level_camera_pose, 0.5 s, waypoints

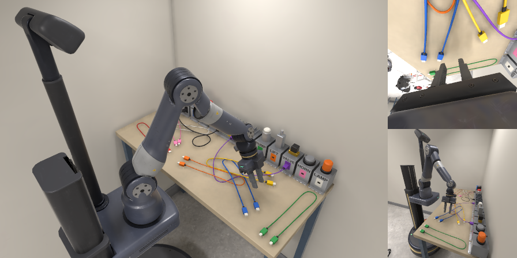R 234 853 768, 30 91 -30, 71 0 71, 32. Base. Camera 939, -2 60 80, 100 3 0
R558713442530591470571500571032 B500500500

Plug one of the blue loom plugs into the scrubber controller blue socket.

R543717430510590458597500524032
